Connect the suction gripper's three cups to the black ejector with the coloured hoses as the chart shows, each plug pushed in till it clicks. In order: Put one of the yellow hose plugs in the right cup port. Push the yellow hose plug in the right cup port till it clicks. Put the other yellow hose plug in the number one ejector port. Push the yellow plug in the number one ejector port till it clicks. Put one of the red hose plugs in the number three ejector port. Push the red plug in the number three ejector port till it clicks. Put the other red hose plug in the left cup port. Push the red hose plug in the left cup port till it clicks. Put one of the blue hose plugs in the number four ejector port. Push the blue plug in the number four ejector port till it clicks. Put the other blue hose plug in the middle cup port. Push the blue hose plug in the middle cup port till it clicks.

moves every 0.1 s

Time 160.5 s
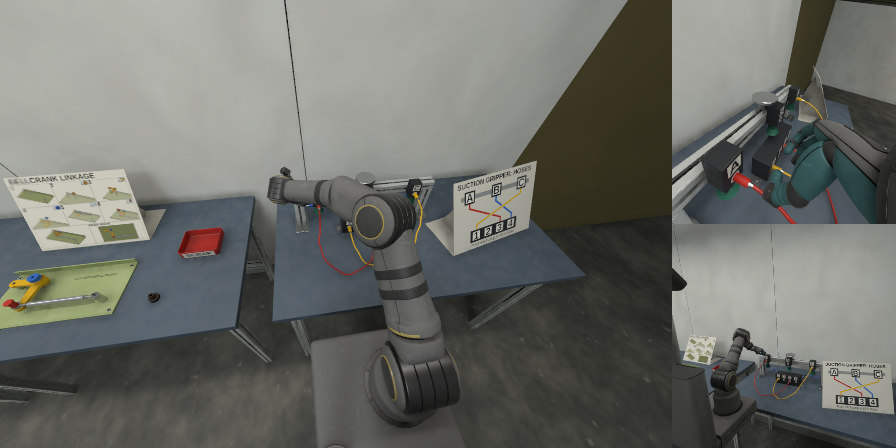C549 R484635389492584554599500515015t514520591i514559592m506536563e519572308 E491549

R510446483500503500500
R518460484500508501500
R528474486500512501500
R538487488501517501500
R544495490502520501500
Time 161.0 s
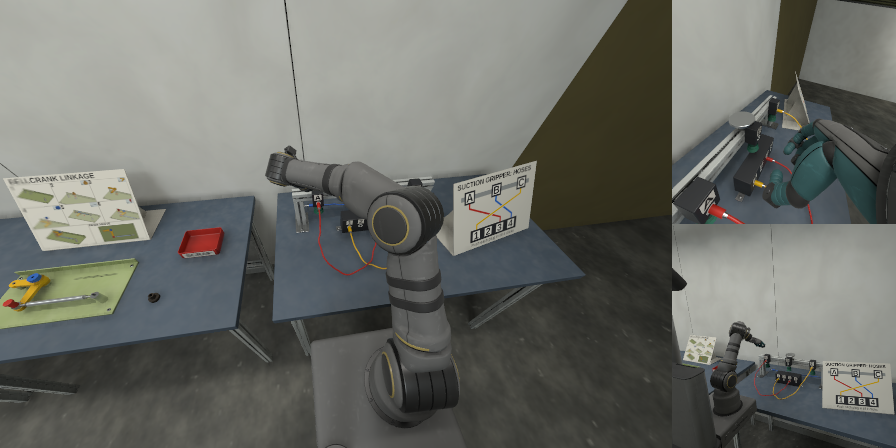C549 R493615381498583555600502501015t514520591i514559592m506536563e523563299 E491549

R547501490502522501500
R548502490501523502500
R548502490501523502500
R548502490501522502500
R547502490501522501500
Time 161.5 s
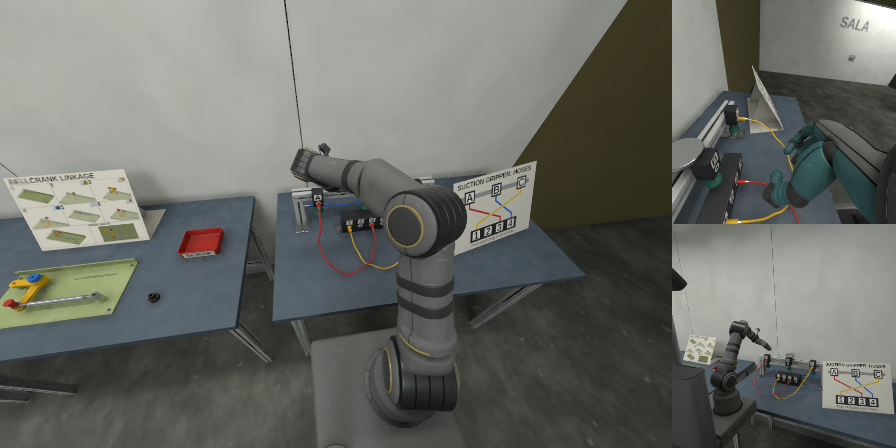C549 R515616376515582556594505467015t514520591i514559592m506536563e528560296 E491549

R548502490501522501500
R548501491501522501500
R548501491502523502500
R547502491502523502500
R547502491502522502500
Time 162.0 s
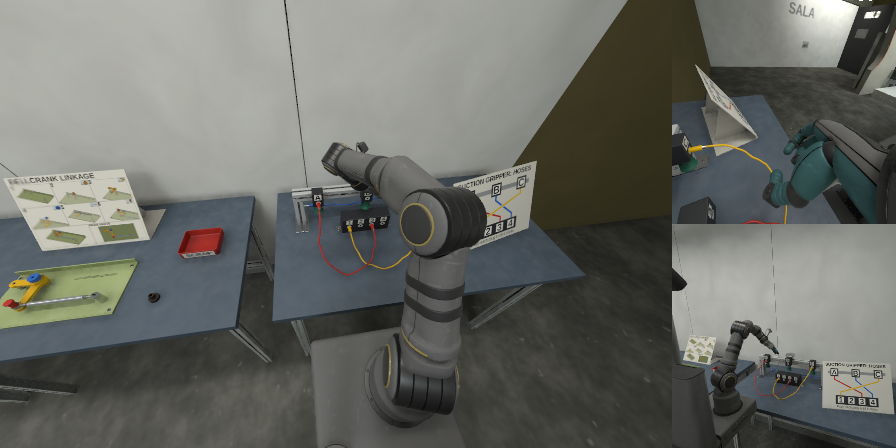C549 R538617372532581549576509436015t514520591i514559592m506536563e533559295 E491549

R548502490501522501500
R548501490501522501500
R548501491501522501500
R548501491502522502500
R548502491502522502500
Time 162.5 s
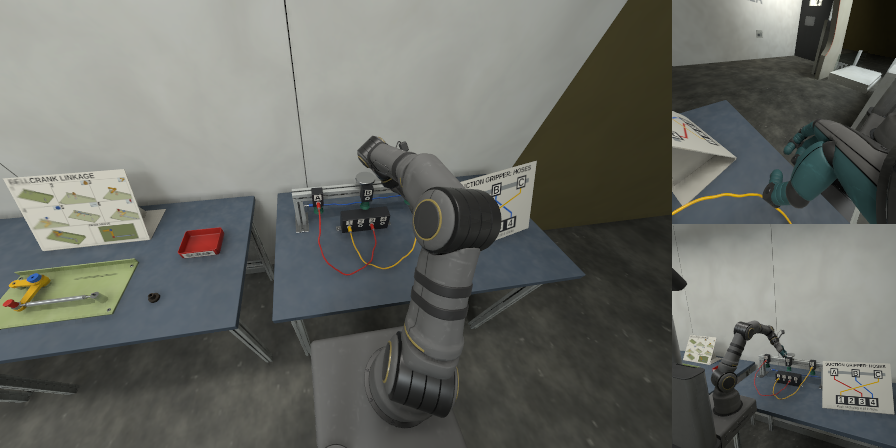C549 R560618367545581537549512414015t514520591i514559592m506536563e539560296 E491549

R548502491502522502500
R546502492501521501500
R542501492501519501500
R534501494501515501500
R524501495501511501500
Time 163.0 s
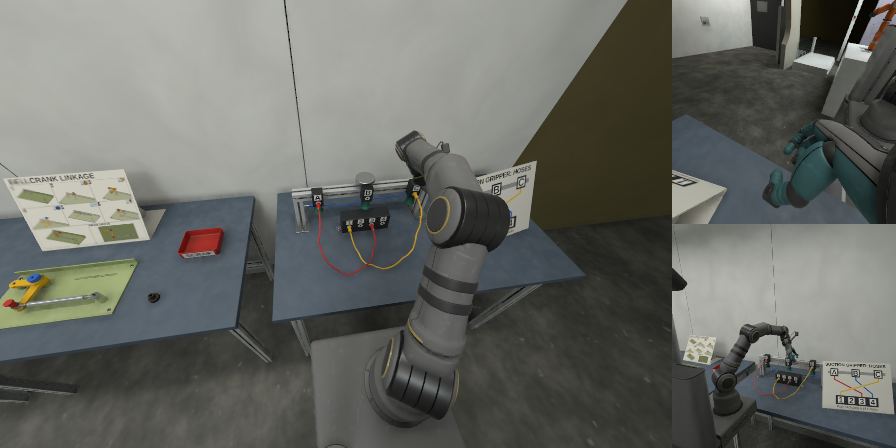C549 R580619362553582523519515403015t514520591i514559592m506536563e545564300 E491549

R512500498
hold
R501499500
hold
hold
B502499500
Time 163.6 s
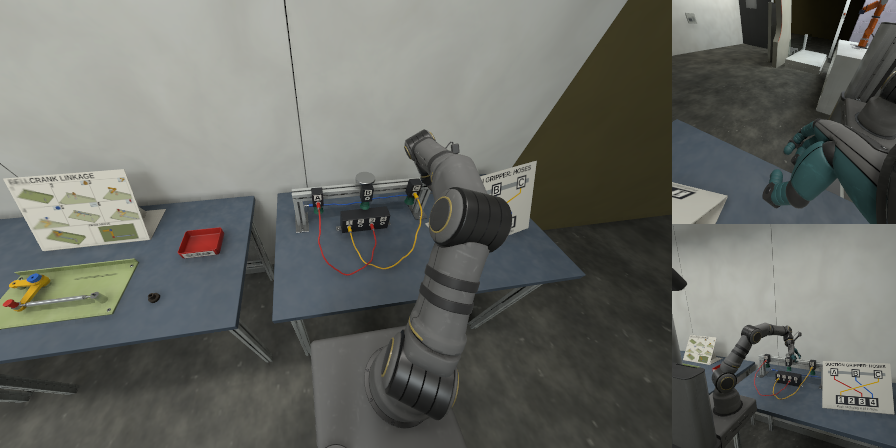C549 R584619361554582521514516402015t514520591i514559592m506536563e546565300 E491549

B508496500
B518492500
B528488500
B537485500
B545481500
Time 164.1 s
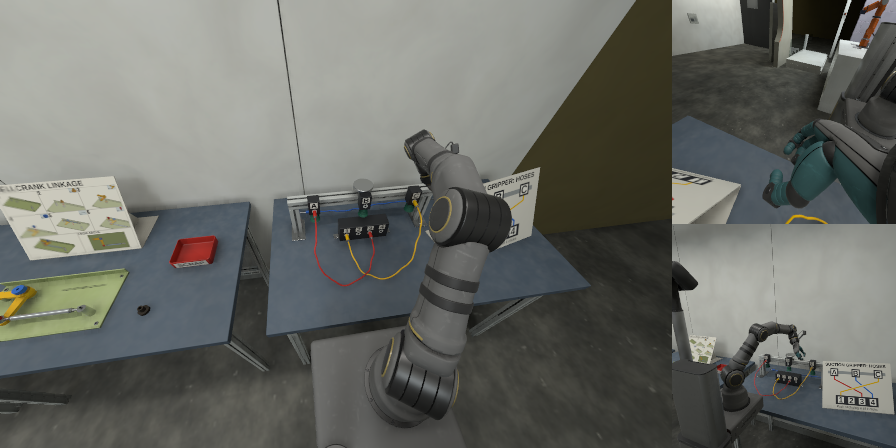C549 R584618362554582521514516402015t514520591i514559592m506536563e546565299 E491549

B551478500
B557476500
B561474499
B564473499
B565472500
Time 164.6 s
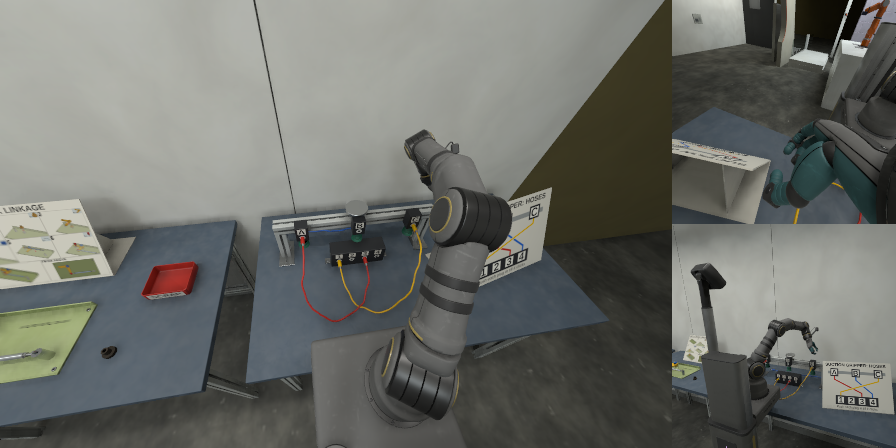C549 R584619361554582521514516402015t514520591i514559592m506536563e545565297 E491549

B564472500
B562473500
B559475500
B554477500
B547480500
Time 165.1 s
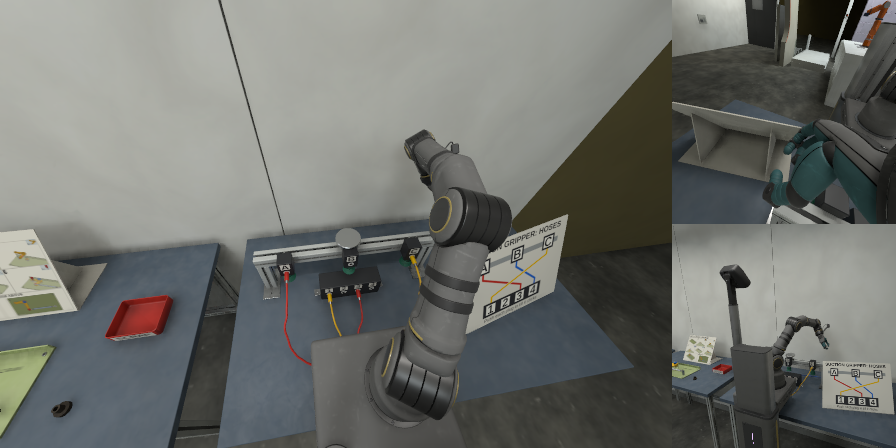C549 R584619361554582521514516402015t514520591i514559592m506536563e546565297 E491549

B540483500
B532487500
B523490500
B512494500
R500499498
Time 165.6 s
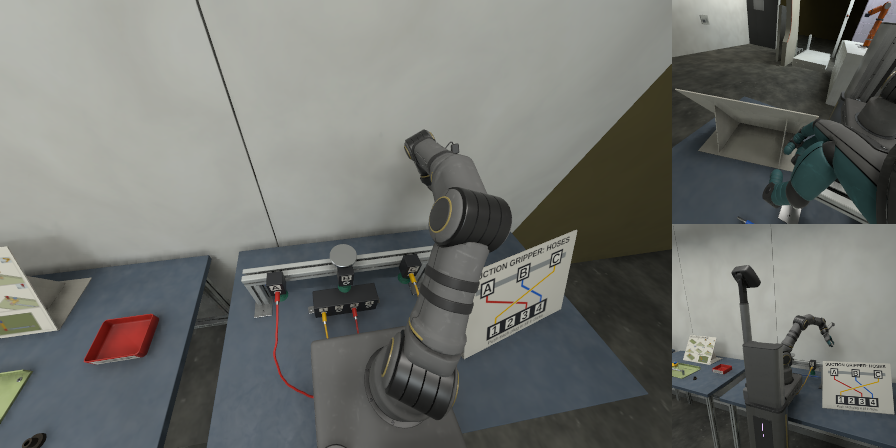C549 R583619361554582521514516402015t514520591i514559592m506536563e546565299 E491549

hold
hold
hold
hold
hold
R500505501
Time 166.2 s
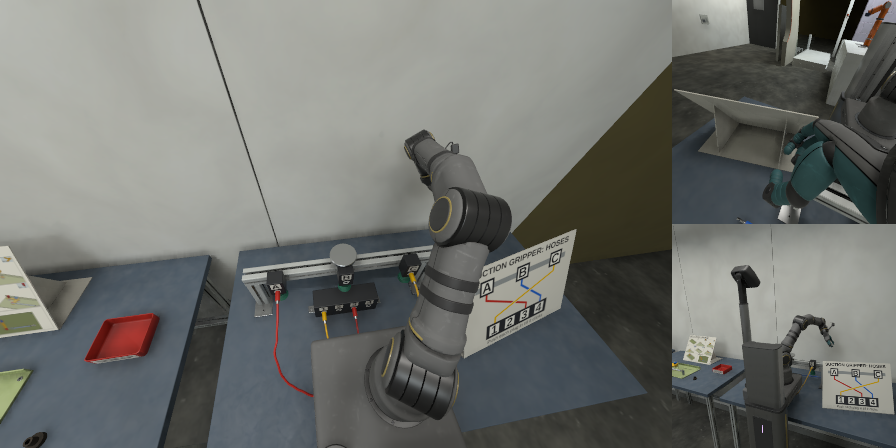C549 R584619361554582521514516402015t514520591i514559592m506536563e546565301 E491549

R500511502
R500520503
R499528504
R499538506
R499545508
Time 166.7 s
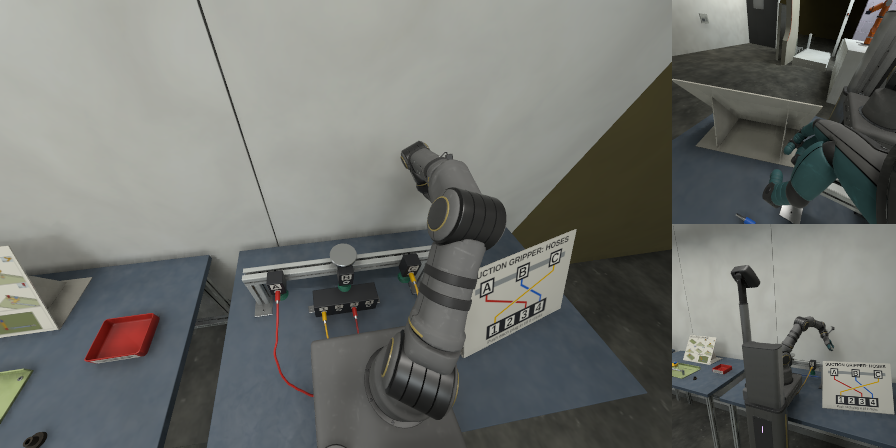C549 R583629363554582521514516402015t514520591i514559592m506536563e547568304 E491549

R499552508
R499556509
R498559509
R499559509
R499559509
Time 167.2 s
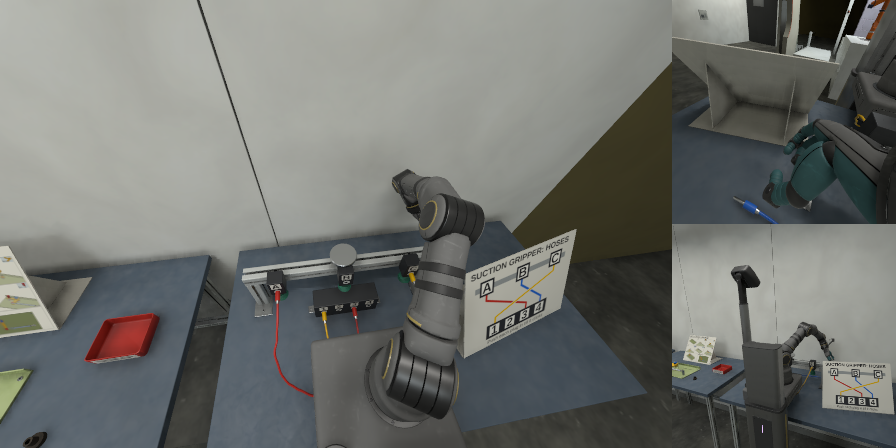C549 R583655367554582521514515402015t514520591i514559592m506536563e549580313 E491549

R499558509
R498556509
R499551508500500500500
R499544506
R499536505
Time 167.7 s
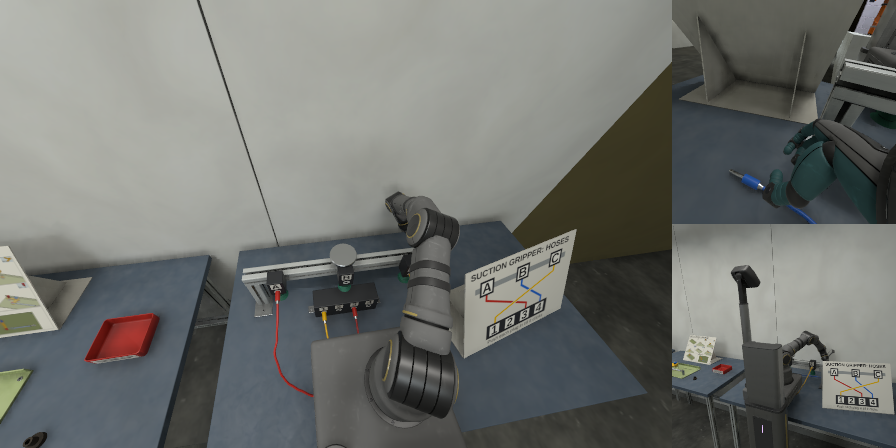C549 R582680371554582520514515402015t514520591i514559592m506536563e549598321 E491549

R499526504
R499517503
R500509502
hold
hold
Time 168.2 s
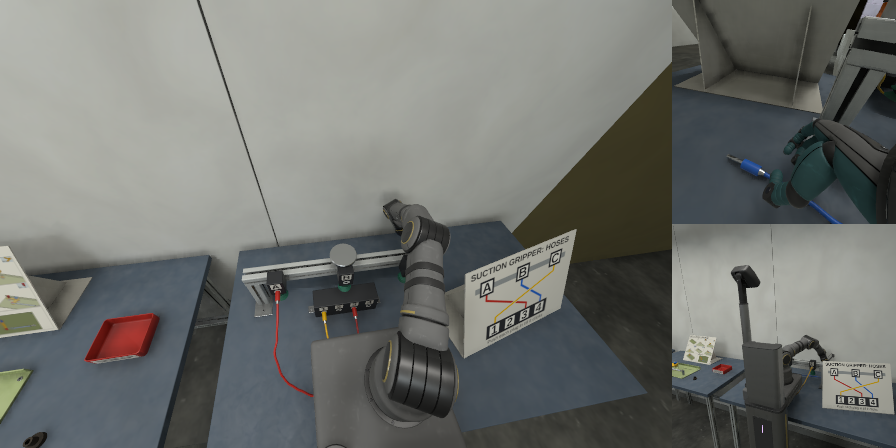C549 R582688372554582521514515402015t514520591i514559592m506536563e548605323 E491549

R500500500
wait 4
R499500499
hold
hold
hold
R505503502
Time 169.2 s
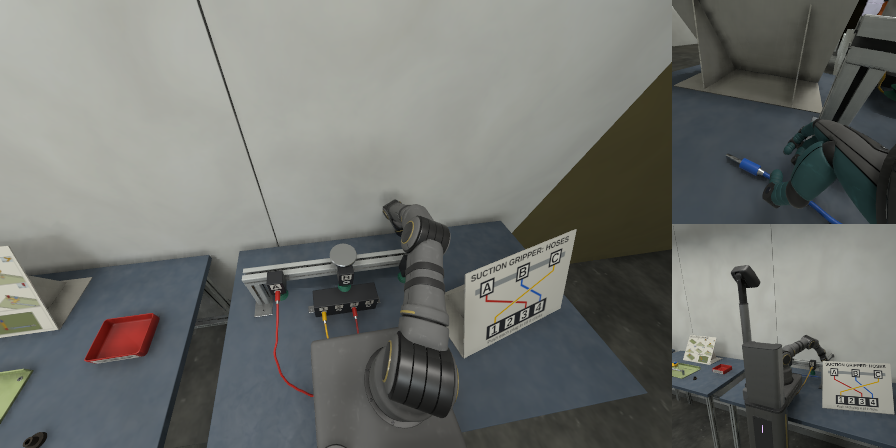C549 R582688372554582521514515402015t514520591i514559592m506536563e548604323 E491549

R511508503
R519514504
R523518505500500501500
R521519505
R515517504
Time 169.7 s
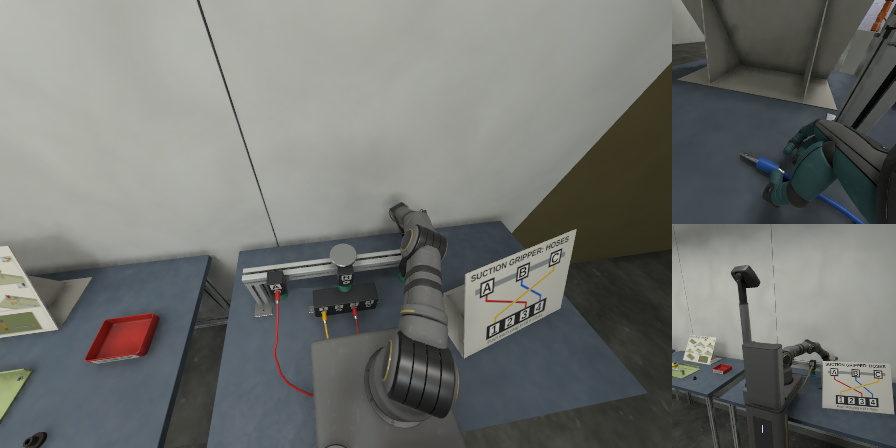C549 R589694374553582520514515402015t514520591i514559592m506536563e550614323 E491549

R509513502
R506509502
R503505501
hold
hold
Rt500503500i500498501
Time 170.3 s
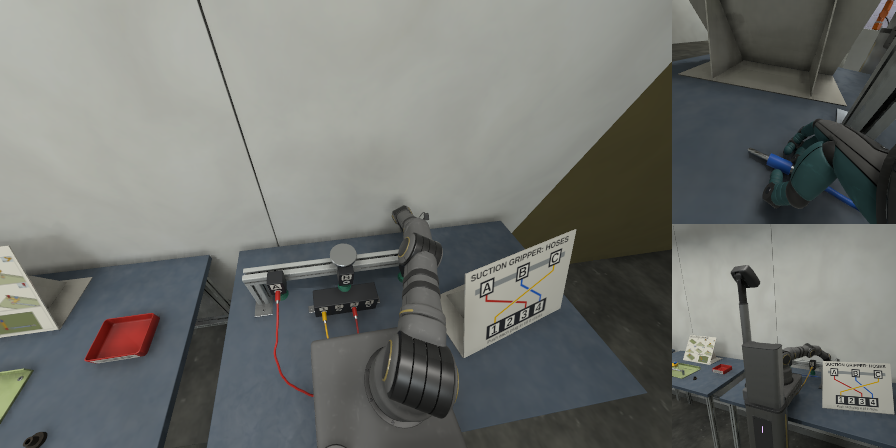C549 R592698374553582520514515402014t514520591i514558591m506536563e550620323 E491549

Rt500505500i500496501
Ri500496501
Rt500503500i500496501
Rt500502500i500496501
Rt500497500i501495501
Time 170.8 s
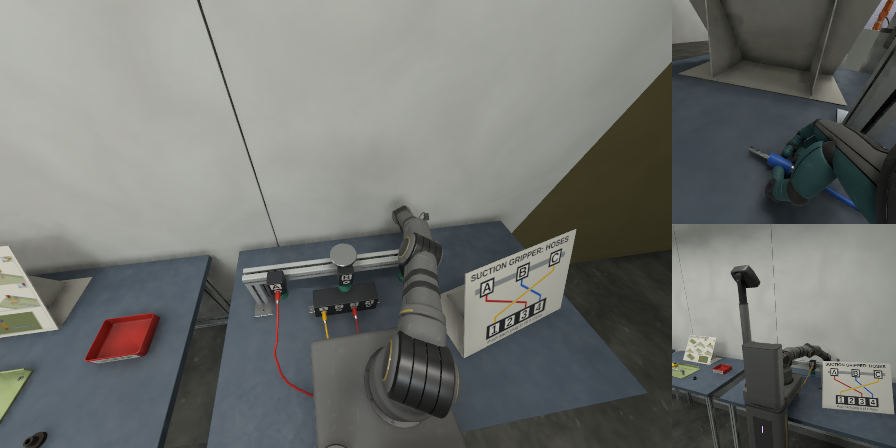C549 R592698374553582520514515402007t514525591i515552592m506536563e550620323 E491549

Ri501495500
Ri501495500
Ri500495500
Ri500495500
Rt500504499i500498499m500500499
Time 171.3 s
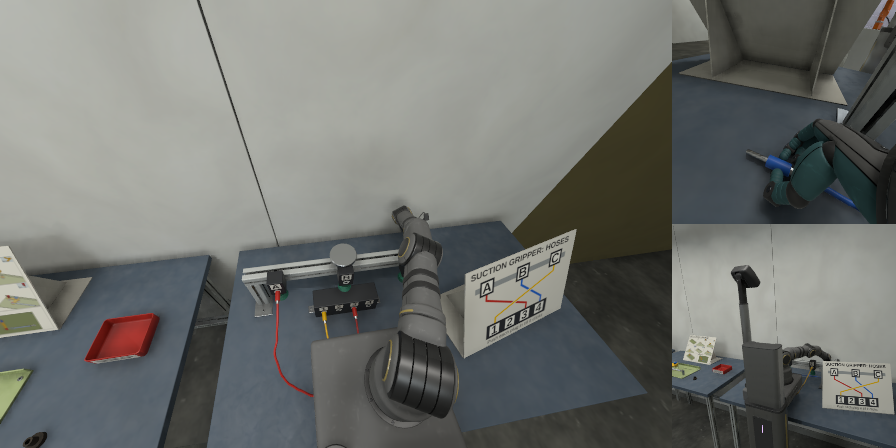C549 R592698374553582521514515402007t514521591i516545592m506536563e550620323 E491549

Rt501509497i501495496m500500498
Rt501512495i502493494m500500497
Rt500506497i501495496
Rt500503498i501495497m500500497
hold
Rm500500497
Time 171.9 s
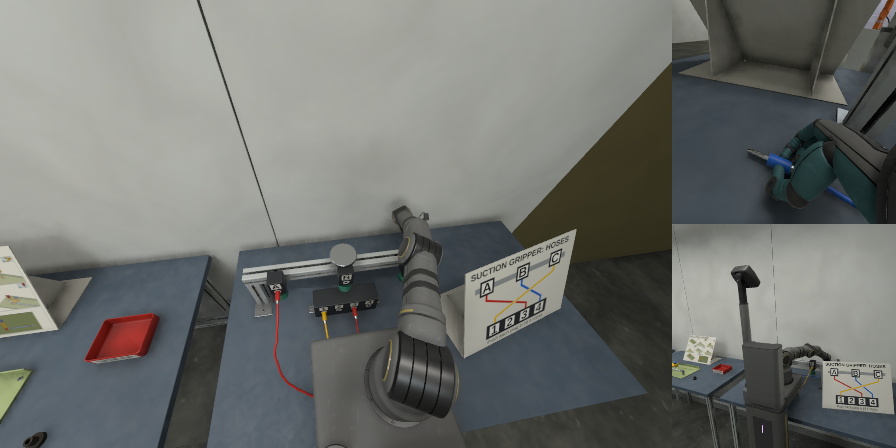C549 R592698374553582521514515402003t515525590i516546592m506536558e550620323 E491549

hold
hold
R500499500m500500497
R500498500
hold
hold
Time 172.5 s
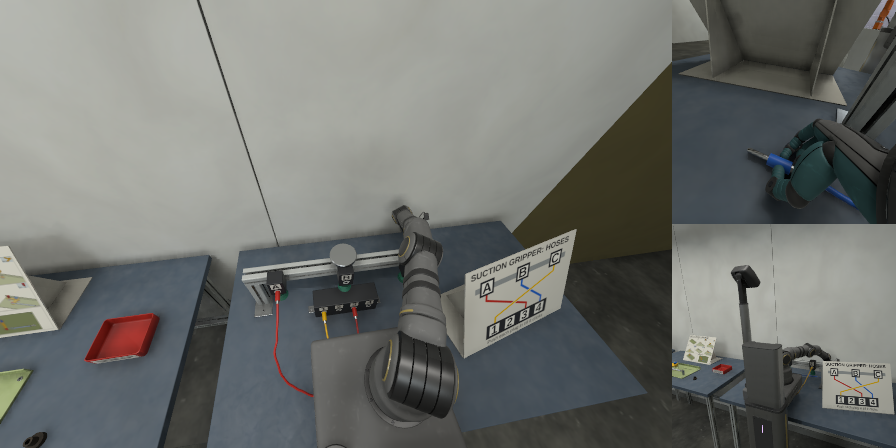C549 R592698374553582521514515402003t515525590i516546592m506536554e550620323 E491549

Rt499502499m500501499
hold
hold
R500493500500500499500
R499485500500500497500
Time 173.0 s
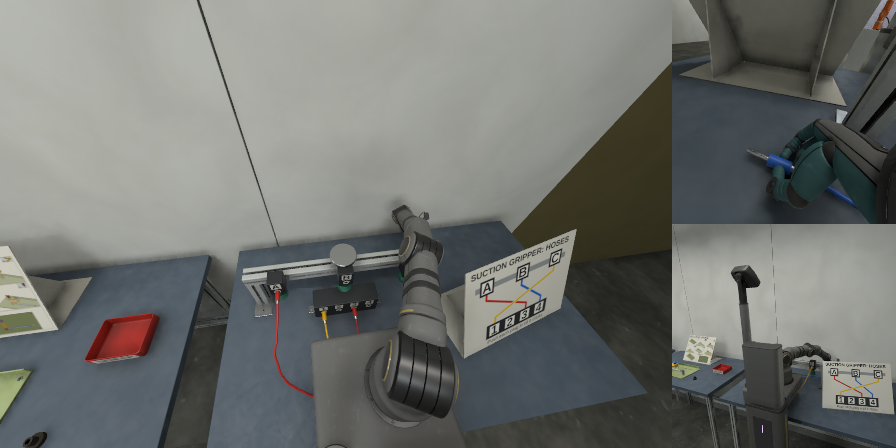C549 R592697374553582521514515402004t514525591i516546592m506537553e550619323 E491549

R499472500501500495500
R498461499501500493500
R497453499501500492500
R496450499501500492500
R495448499501499491500t500503498i501493496
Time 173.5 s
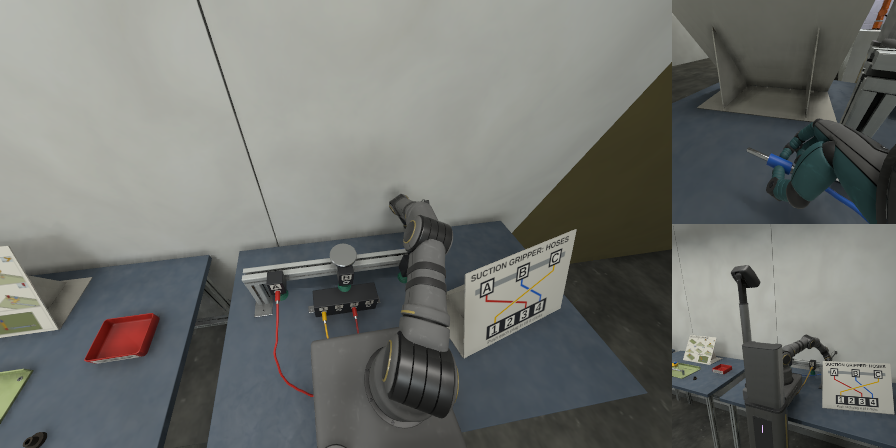C549 R591677374563575522516516403004t514525591i516546592m506537553e549603322 E491549

R494446499501498490500t500505497i502492495
R490444498501495488500t500506496i502491494
R487442498501492487500t501507496i502490493
R484441497501490486500t501508495i501489492
R483440497501489485500t501509495i501488492
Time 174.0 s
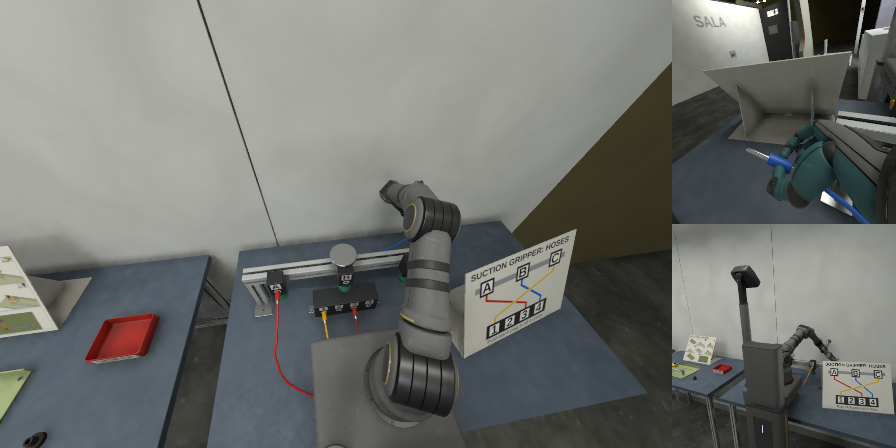C549 R586651374573561532530513406003t514526590i516546592m506537553e544584317 E491549

R483440497501488484500
R484439497501488484500
R484439497501488484500
R483440497501488485500
R481441497502488486500
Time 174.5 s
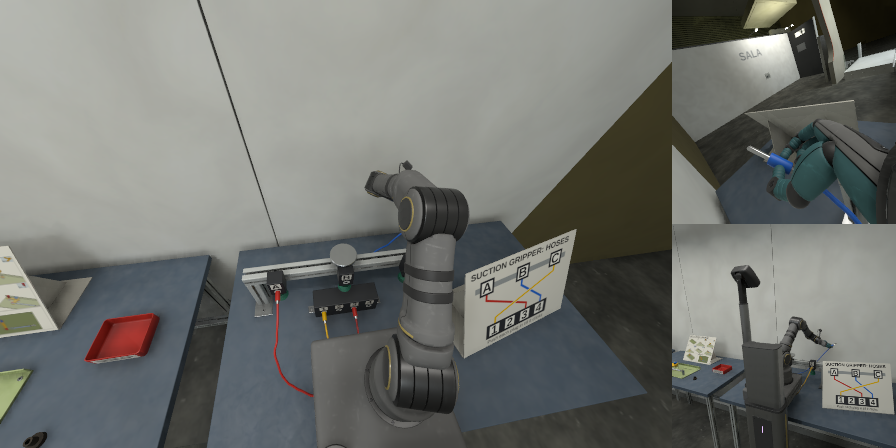C549 R578622373578541548551505414003t514526590i516546592m506537553e536568306 E491549

R479442496503488487500t501507496i502490493
R475444496505487489500t500503498i501493496m500501499
R471446495506486491500t500502498
R468447495507485493500t500503498
R467447495507485494500t500505497i502491494
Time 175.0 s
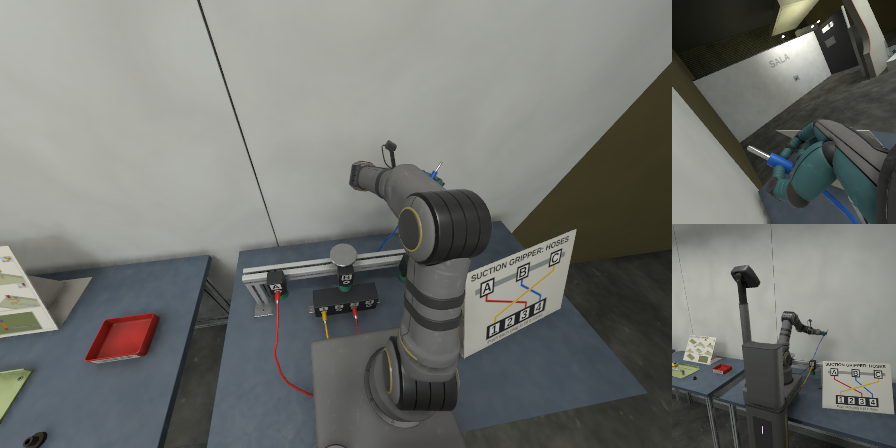C549 R565596371570524568569503428004t514526590i515546592m506538552e531556291 E491549

R467447495507484494500t500504498i502492496
R467448495508484494500t500502498i501494496
R467448495508484494500
R467448495508485495500
R467448496507485495500
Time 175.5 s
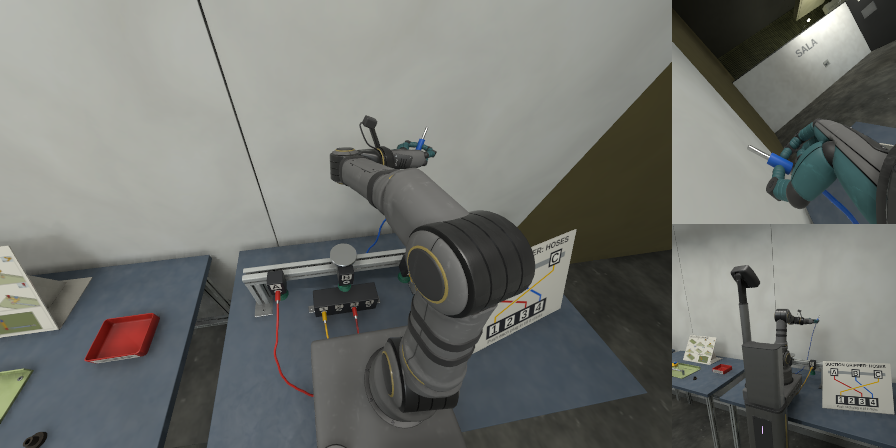C549 R548571370552510585585503448004t514525590i516546591m506538552e529550274 E491549

R467448496508485494500t500504498i501492496
R467448496508485494500t500502499i501493497
R469447495508485494500i501494497
R474446495509487495500
R479444494510490495500
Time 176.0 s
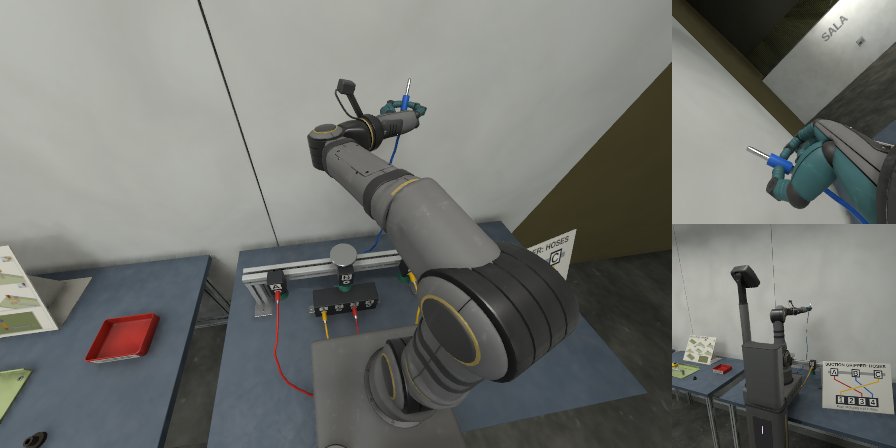C549 R534546368531494595595501469004t514525591i515546592m506538552e529549263 E491549

R486442493512494495500
R491440492513497495500
R494439492514499496500i501493496
R495439492514500496500t500504497i502492495
R496439493514500496500t500505497i502491494
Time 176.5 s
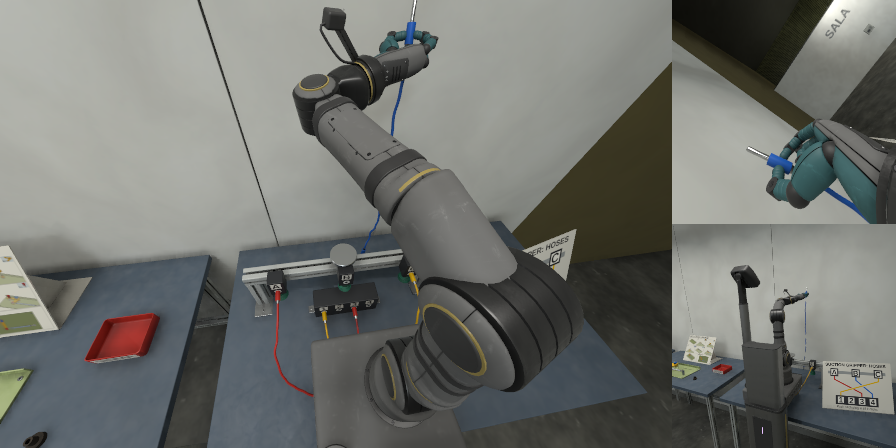C549 R529517363527473592596500472004t514525591i516546592m506538552e529549261 E491549

R496439492515500496500t500506497i502490494
R496439492515500496500t501508496i501489493
R496440492515500495500t501509495i501488492
R496442493514500495500
R497446494513500496500
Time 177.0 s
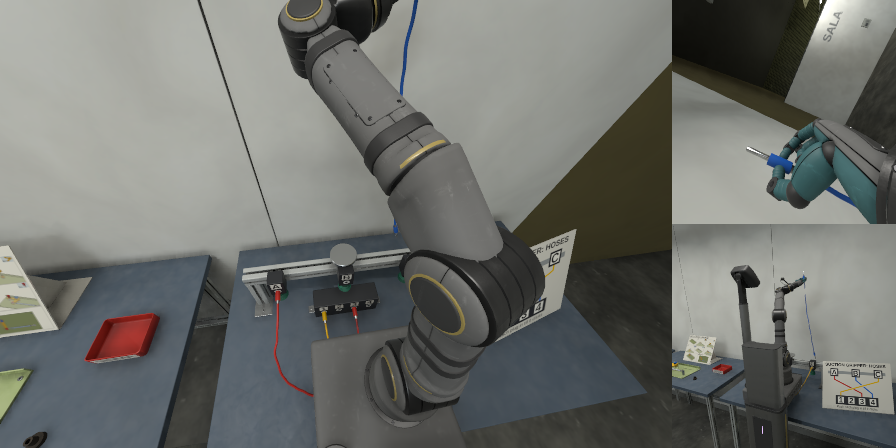C549 R527489359524451584596500472004t514526590i516546592m506538552e527549268 E491549

R497457496510500497500
R498470498507500498500
R500484499504500498500
hold
hold
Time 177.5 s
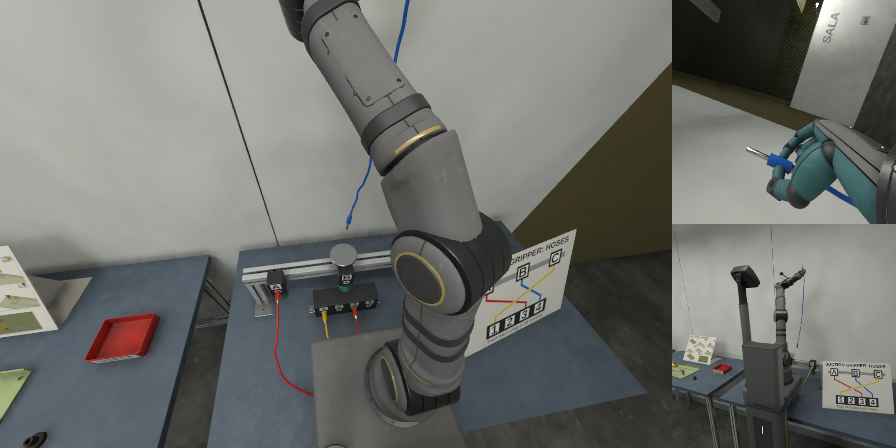C549 R526478358523444580596500472004t514526590i516546592m506538552e525551275 E491549

hold
hold
hold
hold
R501500502
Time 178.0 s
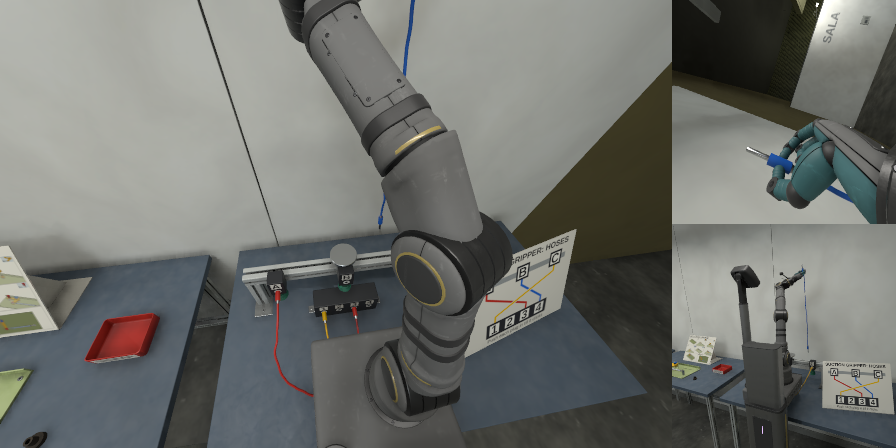C549 R526478358523444580596499472004t514526590i516546592m506538552e525551275 E491549

hold
hold
hold
hold
hold
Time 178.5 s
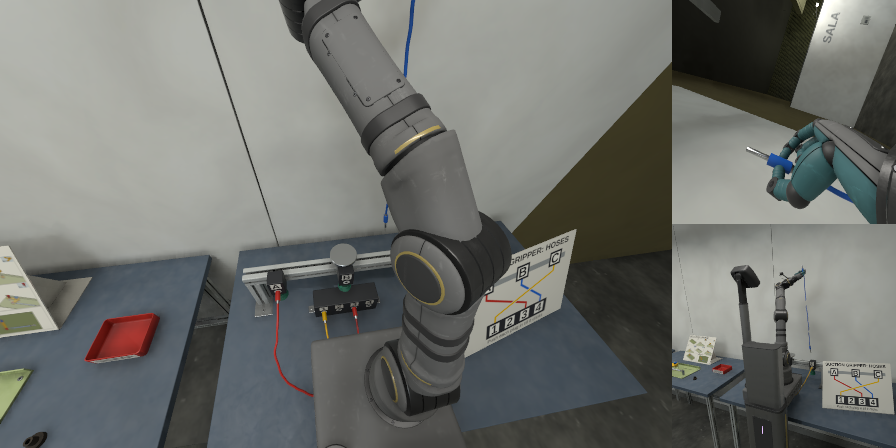C549 R526478358523444580596499472004t514526590i516546592m506538552e525551275 E491549

hold
hold
B497501500
B491504500
B482509500
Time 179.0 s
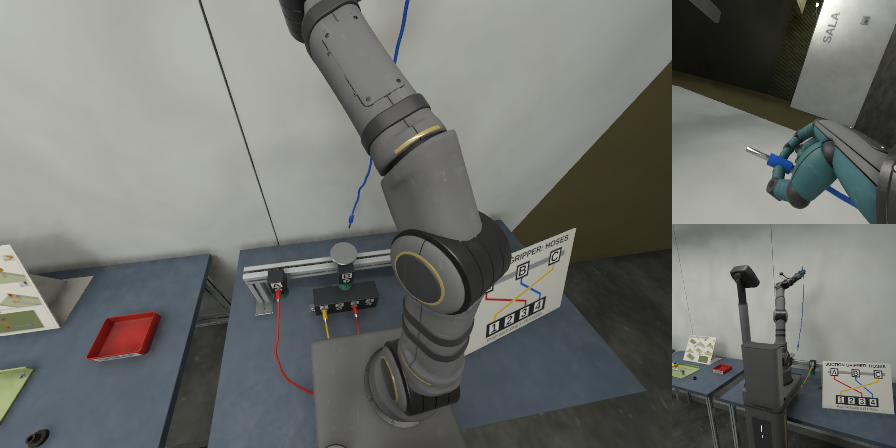C549 R526478358523444580596499472004t514526590i516546592m506538552e525551276 E491549

B473513500
B464517500
Rt501508496 B456521500
Rt501504498i501492495 B450524500
Rt501501499i501494497 B445526500
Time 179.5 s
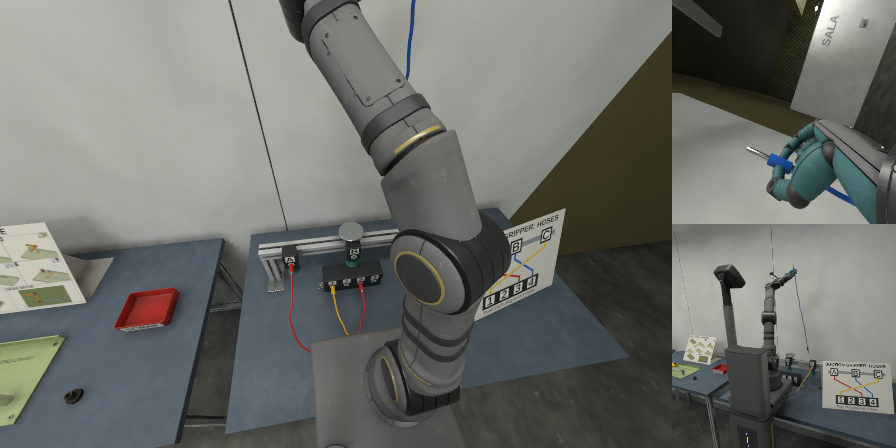C549 R526478358523444580596499472004t514525591i516546592m506538552e526551278 E491549

B441528500
B438529500
B436530500
B435531500
B436531500
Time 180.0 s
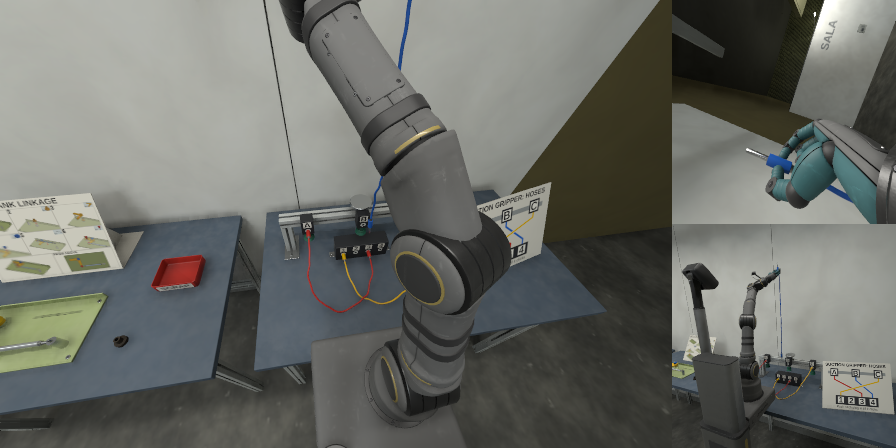C549 R526478358523444580596499472004t515525591i517546592m506538552e526551279 E491549

B438529500
B441527500
B446525500
B452523500
B459520500
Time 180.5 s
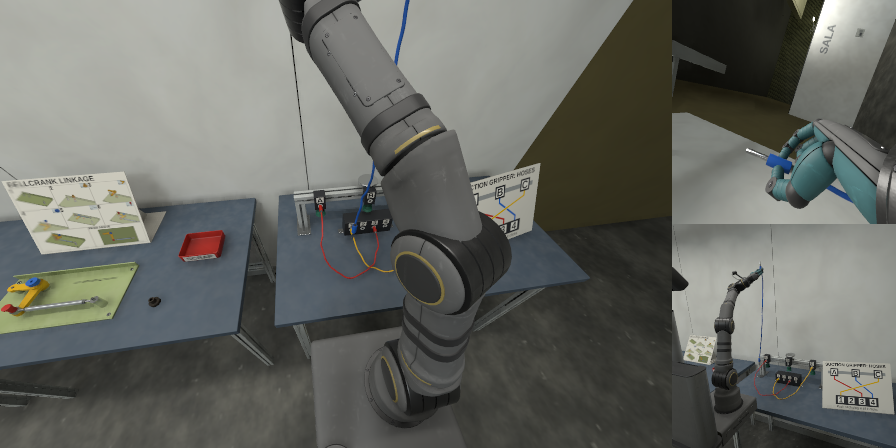C549 R526478358523444579596499472004t515525591i517546592m506538552e526551278 E491549

B467516500
B475512500
B484508500
B493503500
hold
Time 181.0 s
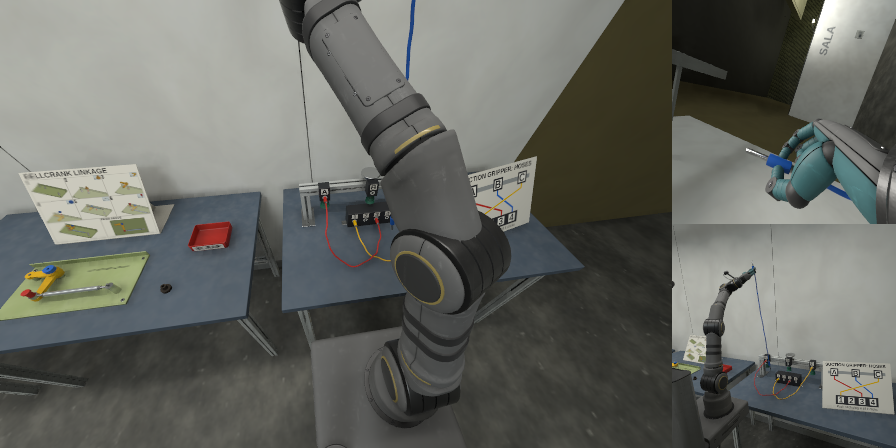C549 R526478358523444580596499472004t515525591i517546592m506538552e526551276 E491549

hold
hold
hold
hold
R496504501500498500500
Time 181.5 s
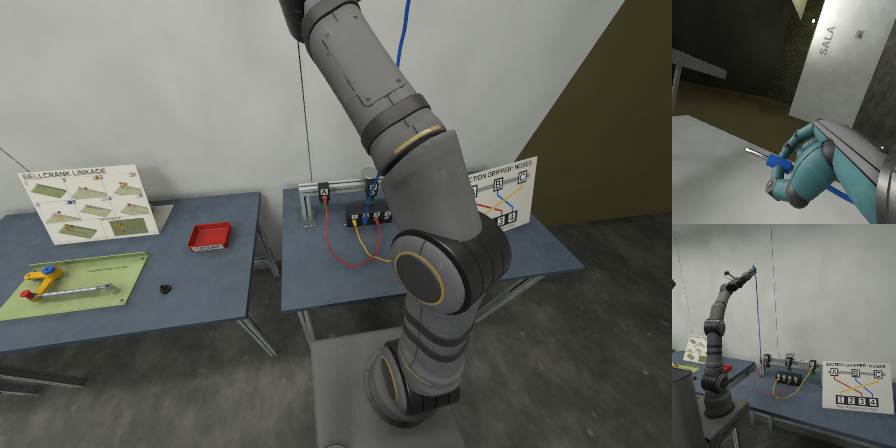C549 R526478358523444580596499472004t515525591i517546592m506538552e525551275 E491549

R490509500501496500500
R480516497501493500500
R471522496502490500500
R461529495502486500500t500503498i500494496
R456535494503484500500t500504497i501493495
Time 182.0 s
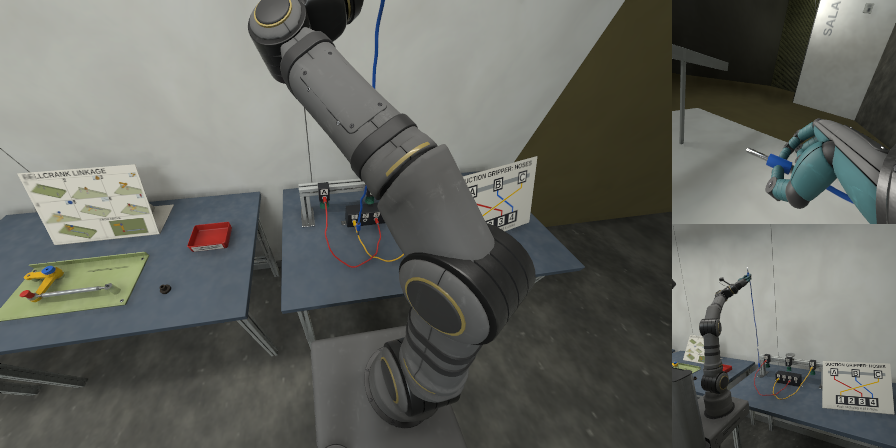C549 R513488356510441580599500487004t515525591i516546592m506538552e526550269 E491549

R455540494502484500500t500506497i501491494
R458544495502486500500i502490494
R464548497502488501500t501508496i500489493
R470552498502489501500t502509495i499488492
R475556498501491500500
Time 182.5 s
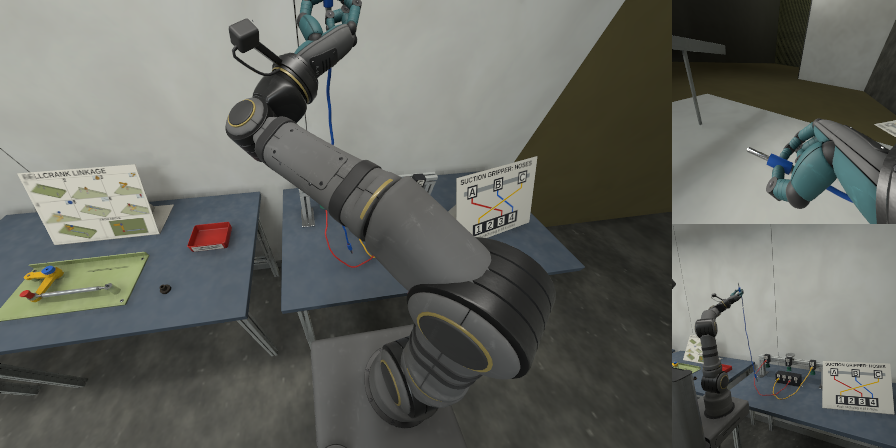C549 R494510354494438578600500508004t514525591i516546591m506538552e527549263 E491549

R479559499500492500500
R485560500
R492559501498497501500
R501558502496499501500
R510557502493502500500
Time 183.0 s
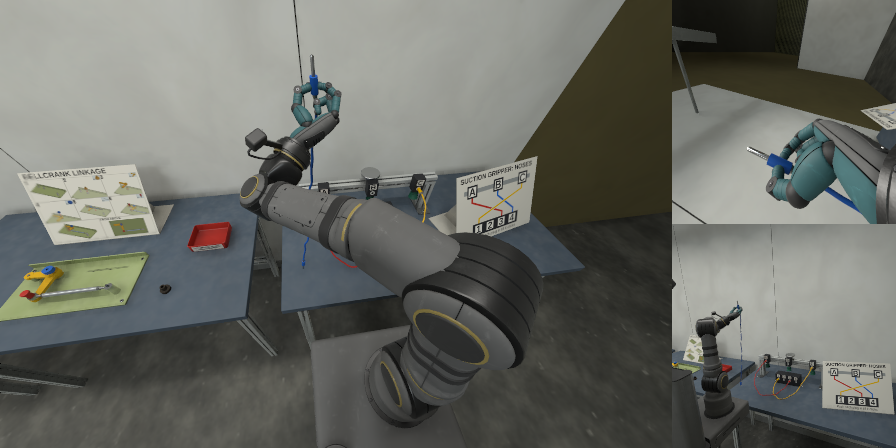C549 R489537353489440579599501514004t515525591i516546591m506538552e526549265 E491549

R520556504490505500500
R526556505489508500500
R530555505488509500500
R531555505487509500500
R531554505487509500500
